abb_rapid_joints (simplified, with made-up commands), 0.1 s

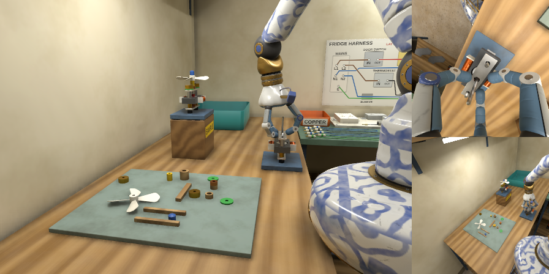R joints 50 29 8 109 -15 49 -41, 338 -304 85, -17 -2 -99, 97 16 -17, 32, tips 0 -25 133, 20 11 132, -20 11 132. Torso joints 491. Base. Camera 211 558 290, 37 -90 -24, -92 -38 -1
MoveAbsJ [49.6,29.0,8.2,109.3,-15.2,49.3,-40.6], v10, fine, tool0;
g_MoveTo 31.6;
Set_thumb [0.0,-25.5,132.8];
Set_index [20.0,11.5,131.9];
Set_middle [-19.9,11.5,131.8];
Set_torso [491.4];
Set_base [0.0,0.0,0.0];

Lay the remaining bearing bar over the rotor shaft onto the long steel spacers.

MoveAbsJ [49.6,28.8,8.3,109.3,-15.2,49.5,-40.6], v20, fine, tool0;
g_MoveTo 39.5;
Set_thumb [0.0,-27.9,132.9];
Set_index [23.4,13.5,132.4];
Set_middle [-23.5,13.5,132.2];
Set_base [0.0,0.1,0.0];
